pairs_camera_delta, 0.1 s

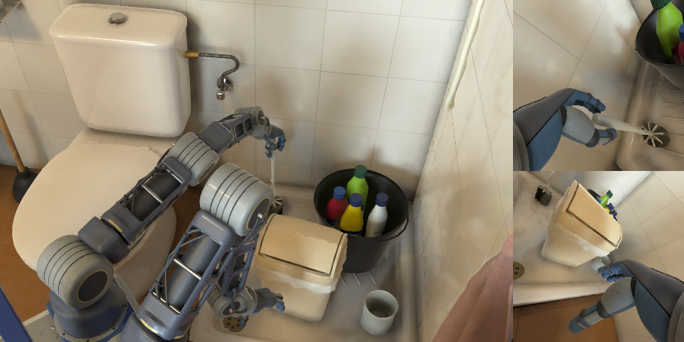R 8 352 1356, 0 72 70, 82 -40 41, 81, tips 13 -10 103, 18 89 104, 3 90 105, -11 90 102. L 57 -65 1744, 0 71 70, -65 53 -55, 34, tips 13 -16 104, 20 -62 105, 5 -63 105, -9 -34 55. Camera 1525, 0 -71 -70

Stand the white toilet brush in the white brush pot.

L: position x=+0 y=+20 z=+19 rotation rx=+0.1 ry=+0.1 rz=+0.0 grip=-6 thumb thumb_x=+0 thumb_y=-3 thumb_z=+0 index index_x=+0 index_y=+5 index_z=+0 middle middle_x=+0 middle_y=+4 middle_z=+0 ring ring_x=+0 ring_y=+0 ring_z=-1
